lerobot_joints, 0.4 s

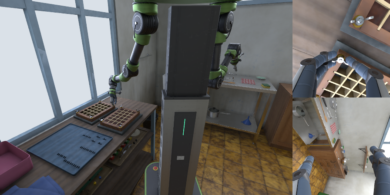R joints 48 2 131 0 -100 0, 433 -608 472, 65 -71 -28, 19 -21 96, 126, tips 0 -75 146, 12 74 147, -12 74 147. L joints 37 26 46 -28 -101 -43, 419 539 78, 0 0 -100, -99 14 0, 21, tips 0 19 145, 12 -19 147, -12 -19 147. Torso joints 785. Base. Camera -904 222 721, 92 0 -40, -1 -100 -1
{"right_j1.pos": 48.0, "right_j2.pos": 2.3, "right_j3.pos": 131.2, "right_j4.pos": 0.3, "right_j5.pos": -99.6, "right_j6.pos": -0.1, "right_grip.pos": 100, "right_thumb_x.pos": 0.0, "right_thumb_y.pos": -74.9, "right_thumb_z.pos": 145.6, "right_index_x.pos": 11.5, "right_index_y.pos": 73.7, "right_index_z.pos": 146.7, "right_middle_x.pos": -11.5, "right_middle_y.pos": 73.7, "right_middle_z.pos": 146.7, "left_j1.pos": 37.2, "left_j2.pos": 26.0, "left_j3.pos": 45.6, "left_j4.pos": -27.6, "left_j5.pos": -100.7, "left_j6.pos": -43.4, "left_grip.pos": 17, "left_thumb_x.pos": 0.0, "left_thumb_y.pos": 19.4, "left_thumb_z.pos": 145.2, "left_index_x.pos": 11.5, "left_index_y.pos": -18.8, "left_index_z.pos": 146.7, "left_middle_x.pos": -11.5, "left_middle_y.pos": -18.9, "left_middle_z.pos": 146.6, "t1.pos": 785.3, "forward.pos": 0.0, "left.pos": 0.0, "turn_left.pos": 0.0}

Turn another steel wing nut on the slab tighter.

{"right_j1.pos": 48.0, "right_j2.pos": 2.3, "right_j3.pos": 131.2, "right_j4.pos": 0.3, "right_j5.pos": -99.6, "right_j6.pos": -0.1, "right_grip.pos": 100, "right_thumb_x.pos": 0.0, "right_thumb_y.pos": -74.8, "right_thumb_z.pos": 145.6, "right_index_x.pos": 11.5, "right_index_y.pos": 73.6, "right_index_z.pos": 146.8, "right_middle_x.pos": -11.5, "right_middle_y.pos": 73.6, "right_middle_z.pos": 146.8, "left_j1.pos": 35.9, "left_j2.pos": 20.9, "left_j3.pos": 53.6, "left_j4.pos": -35.0, "left_j5.pos": -93.7, "left_j6.pos": -60.2, "left_grip.pos": 17, "left_thumb_x.pos": 0.0, "left_thumb_y.pos": 19.4, "left_thumb_z.pos": 146.2, "left_index_x.pos": 11.5, "left_index_y.pos": -19.1, "left_index_z.pos": 146.4, "left_middle_x.pos": -11.5, "left_middle_y.pos": -18.8, "left_middle_z.pos": 146.5, "t1.pos": 785.3, "forward.pos": 0.0, "left.pos": 0.0, "turn_left.pos": 0.0}
